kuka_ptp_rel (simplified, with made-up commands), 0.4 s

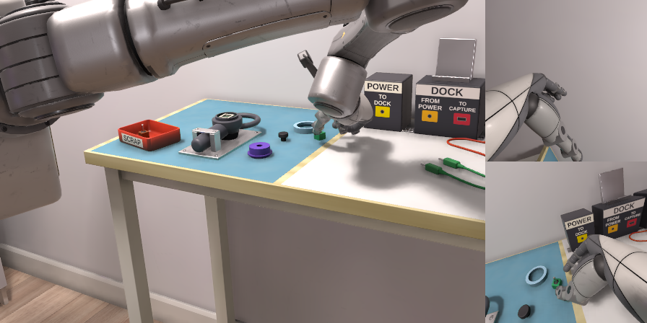R joints 90 61 -100 105 -146 21 -45, 668 -85 833, 11 74 -67, 99 -14 0, 18, tips 15 27 134, 17 75 135, 7 47 80, -11 43 71. L joints -11 43 73 126 -100 69 -90, 386 531 1107, 84 -54 4, -54 -83 17, 104, tips 9 10 133, 25 -112 135, 6 -113 135, -11 -113 131. Torso joints 568. Base. Camera -121 -846 1185, 56 75 -36, 78 -62 -7

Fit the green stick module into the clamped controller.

R: PTP_REL {A1 -2.63, A2 -2.45, A3 2.52, A4 -0.58, A5 -1.86, A6 2.78, A7 0.87}
R: GRIP(12.9)
R: SET_thumb({thumb_x -0.3, thumb_y 2.8, thumb_z -0.5})
R: SET_index({index_x -0.3, index_y -4.0, index_z -0.4})
R: SET_middle({middle_x 0.0, middle_y -1.2, middle_z -0.1})
